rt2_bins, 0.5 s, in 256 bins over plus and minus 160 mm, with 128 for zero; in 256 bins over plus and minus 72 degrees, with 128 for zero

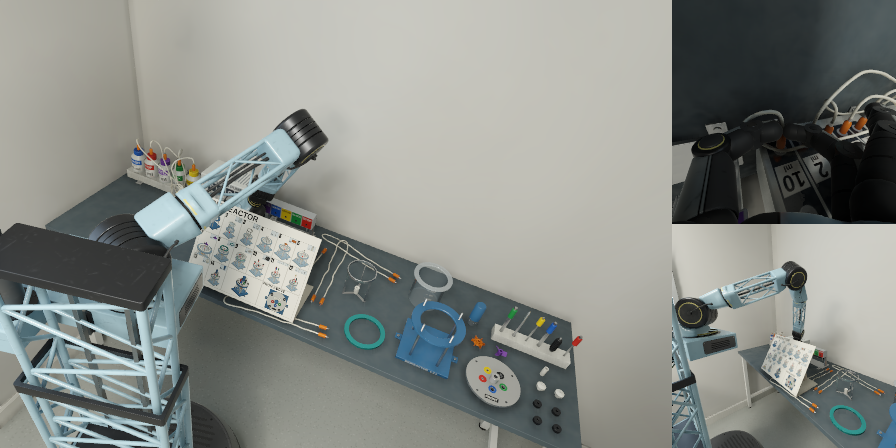R 769 -42 840, 30 34 -89, 11 92 39, 0, tips 0 -14 160, 30 109 168, 0 8 161, -30 110 168. Base. Camera -588 -432 2015, 78 1 -62, 15 -97 17

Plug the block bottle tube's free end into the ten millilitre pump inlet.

0 130 128 132 128 126 129 255 128 129 127 128 128 128 128 126 127 128 128 128 128 128 128
